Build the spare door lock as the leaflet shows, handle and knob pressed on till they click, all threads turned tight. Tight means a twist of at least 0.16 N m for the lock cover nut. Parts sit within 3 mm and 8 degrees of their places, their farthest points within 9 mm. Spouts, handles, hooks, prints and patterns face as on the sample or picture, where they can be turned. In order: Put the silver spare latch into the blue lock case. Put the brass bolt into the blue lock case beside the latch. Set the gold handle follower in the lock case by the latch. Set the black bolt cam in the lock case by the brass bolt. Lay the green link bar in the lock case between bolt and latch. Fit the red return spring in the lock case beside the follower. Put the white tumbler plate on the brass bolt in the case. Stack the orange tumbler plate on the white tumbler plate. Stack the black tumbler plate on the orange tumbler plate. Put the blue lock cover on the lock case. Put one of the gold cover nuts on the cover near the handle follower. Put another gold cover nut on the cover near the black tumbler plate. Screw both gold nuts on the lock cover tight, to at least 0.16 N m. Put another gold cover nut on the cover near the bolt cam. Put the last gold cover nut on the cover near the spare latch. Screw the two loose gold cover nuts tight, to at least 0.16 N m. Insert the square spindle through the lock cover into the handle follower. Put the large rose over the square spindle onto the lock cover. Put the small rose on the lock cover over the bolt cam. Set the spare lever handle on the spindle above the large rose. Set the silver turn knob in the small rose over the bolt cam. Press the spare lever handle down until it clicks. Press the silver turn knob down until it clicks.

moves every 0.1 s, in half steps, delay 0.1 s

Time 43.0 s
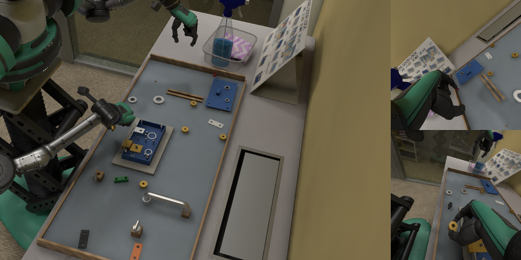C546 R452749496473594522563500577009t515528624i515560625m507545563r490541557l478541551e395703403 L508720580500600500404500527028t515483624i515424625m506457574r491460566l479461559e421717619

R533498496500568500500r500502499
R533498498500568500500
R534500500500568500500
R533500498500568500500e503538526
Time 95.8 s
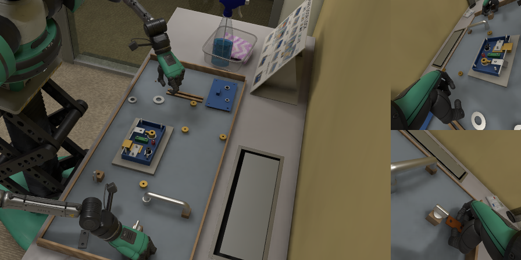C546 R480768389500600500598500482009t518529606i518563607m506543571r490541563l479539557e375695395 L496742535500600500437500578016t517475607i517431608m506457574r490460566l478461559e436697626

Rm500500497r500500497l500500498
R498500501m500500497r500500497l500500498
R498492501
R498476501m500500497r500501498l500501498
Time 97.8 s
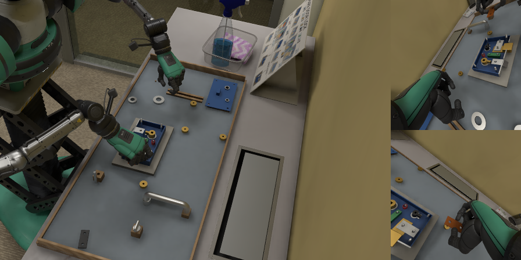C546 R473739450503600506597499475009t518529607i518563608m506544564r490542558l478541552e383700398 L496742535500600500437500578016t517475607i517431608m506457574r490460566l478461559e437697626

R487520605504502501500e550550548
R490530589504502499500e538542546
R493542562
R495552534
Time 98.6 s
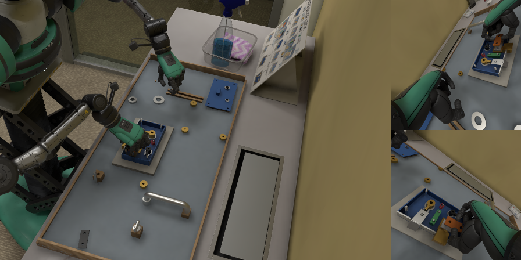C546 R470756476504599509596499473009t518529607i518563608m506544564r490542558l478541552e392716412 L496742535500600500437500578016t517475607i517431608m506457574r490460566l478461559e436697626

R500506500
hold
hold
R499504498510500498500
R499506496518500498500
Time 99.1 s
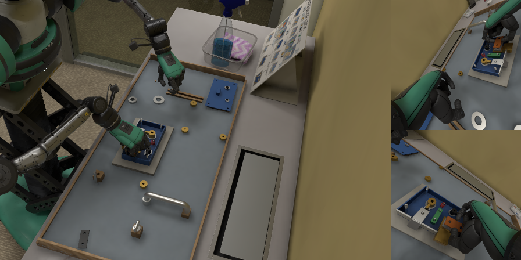C546 R470758476504599510596499473009t518529607i518563608m506544564r490542558l478541552e391716412 L496742535500600500437500578016t517475607i517431608m506457574r490460566l478461559e436697626

R498506494515500499500
R501506497
R502504499502500499500
R502504499
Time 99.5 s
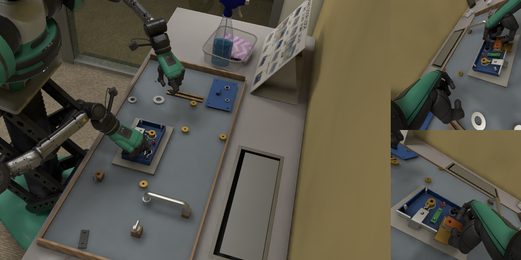C546 R470759476505598518596501473009t518529607i518563608m506544564r490542558l478541552e387715410 L496742535500600500437500578016t517475607i517431608m506457574r490460566l478461559e436697626

R499504498
hold
R500500500
hold
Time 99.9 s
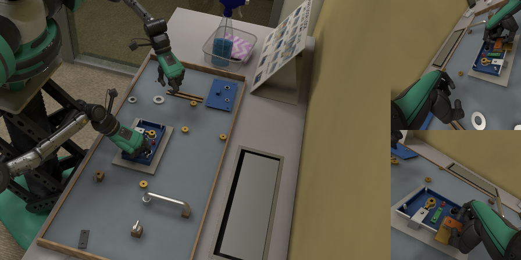C546 R470760476505598519596500473009t518529607i518563608m506544564r490542558l478541552e387715410 L496742535500600500437500578016t517475607i517431608m506457574r490460566l478461559e436697626

R500500500
hold
Ri500497499
Rt500501500i500499500
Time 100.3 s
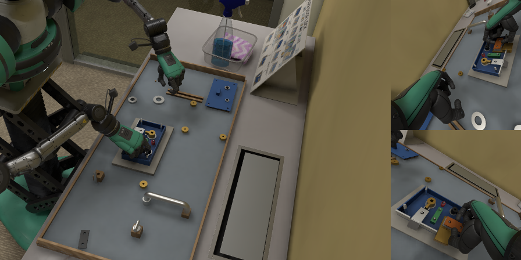C546 R470760476505598519596500473009t518529607i518563608m506544564r490542558l478541552e387716410 L496742535500600500437500578016t517475607i517431608m506457574r490460566l478461559e436697626

Rt500499500i500501500
Rt500498500
Rt500497500i500503500
Rt500497500i500503500
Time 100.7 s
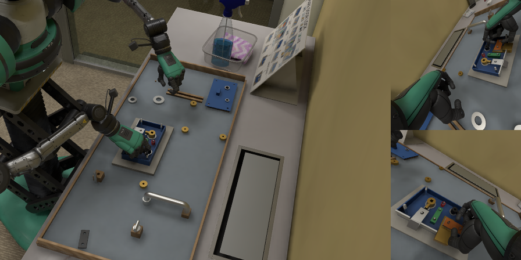C546 R470760476505598519596501473011t518528607i518564608m506544564r490542558l478541552e387716410 L496742535500600500437500578016t517475607i517431608m506457574r490460566l478461559e436697626

Rt499495501i499504500
Rt499495501
Rt499495501i500502500
hold
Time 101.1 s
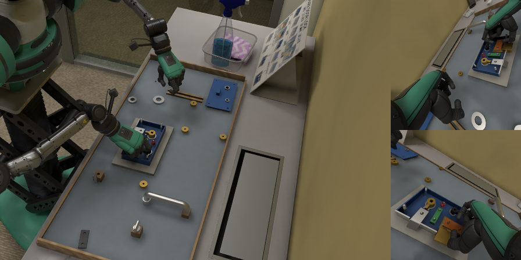C546 R471760476505598519596501473017t517525607i517568608m506544564r490542558l478541552e387715410 L496742535500600500437500578016t517475607i517431608m506457574r490460566l478461559e436697626

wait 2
R498500501
R498488501
R498474501e508490493
R500468500t500501500m500499503r500500502l500500502
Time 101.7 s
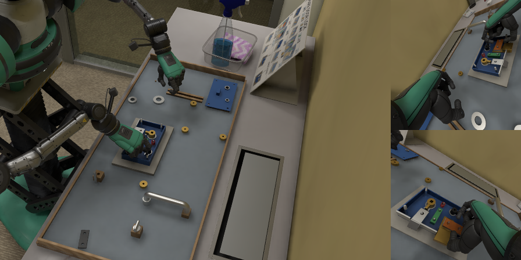C546 R470758476505598519596501473020t517522607i518569608m506544564r490542558l478541552e387715410 L496742535500600500437500578016t517475607i517431608m506457574r490460566l478461559e436697626

R500474500t500502499m500500506l500498503
R500484500t500503499i499500499m500499507r501497504l500499503
Rm500500506r500497504
Rm500500504l500500502
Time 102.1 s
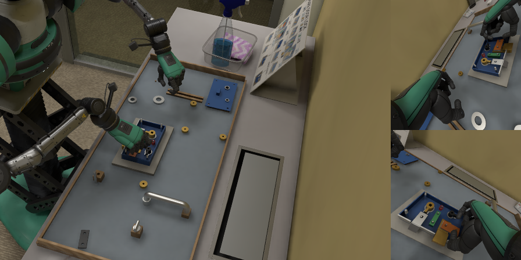C546 R470754476505598519596500473017t517524607i517569608m506543571r490540561l478540555e389714409 L496742535500600500437500578016t517475607i517431608m506457574r490460566l478461559e436697626

Rr500500502
Rt500498500i500502500l500500502
R496492489498498501500r500501502
R490484474498496501500l501500502
R481484441496494501500
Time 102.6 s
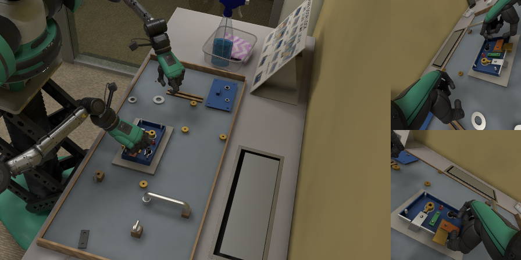C546 R470753475505598518596501473019t517523606i517570607m506544574r490539564l478540558e388713408 L496742535500600500437500578016t517475607i517431608m506457574r490460566l478461559e436697626

R471492415494492502500r500500501
R463498399494490502500l500499501
R461502395494488502500
R461504395494488500500
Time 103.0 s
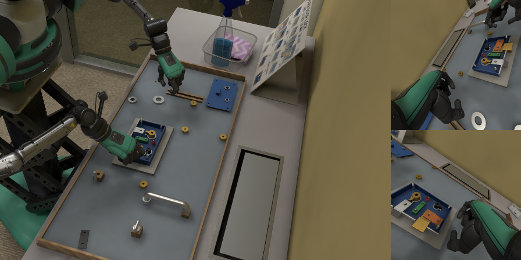C546 R464751460503599515598501479019t517523606i517571607m506544574r490540566l479540559e377702398 L496742535500600500437500578016t517475607i517431608m506457574r490460566l478461559e436697626

R463506394492490501500
R461508395492490501500
R461510395492490501500
R461512395494488500500
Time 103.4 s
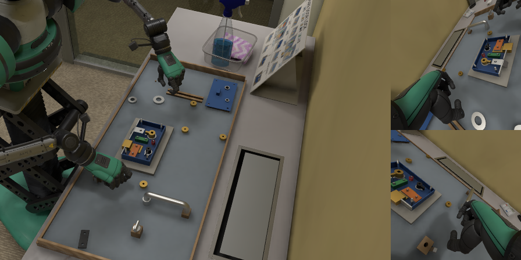C546 R456753438501600509599500487019t517523606i517571607m506544574r490540566l478539560e363682391 L496742535500600500437500578016t517475607i517431608m506457574r490460566l478461559e436697626

R461512395494488502500
R464512396492490501500
R465512400492490501500
R468514412494492500500
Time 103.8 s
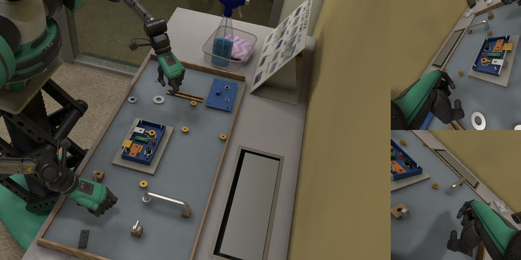C546 R448755416500600504600500496019t517523606i517571607m506544574r490540566l478539560e355665391 L496742535500600500437500578016t517475607i517431608m506457574r490460566l478461559e436697626

R473514427496494499500
R480518452496494501500e494496502
R490520472e496510499
R496522489e501512497
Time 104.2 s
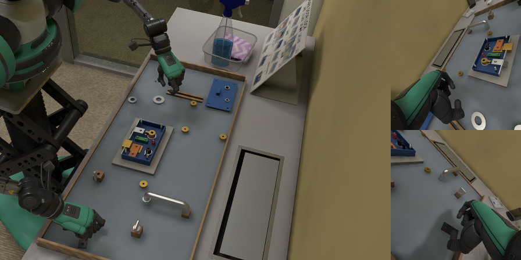C546 R443758401500600501600500500019t517523606i517571607m506544574r490540566l478539560e353659392 L496742535500600500437500578016t517475607i517431608m506457574r490460566l478461559e436697626

R497520497
R498512501
hold
R502500499
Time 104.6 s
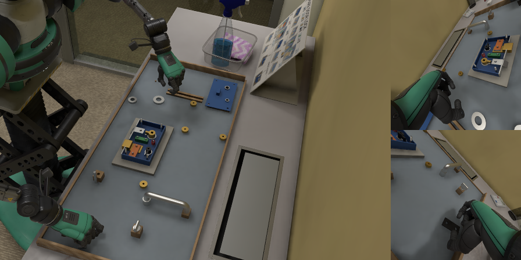C546 R442762399499600501600501502019t517523606i517571607m506544574r490540566l478539560e353661392 L496742535500600500437500578016t517475607i517431608m506457574r490460566l478461559e436697626

hold
R500500500
R500508500499500498500
R502516499
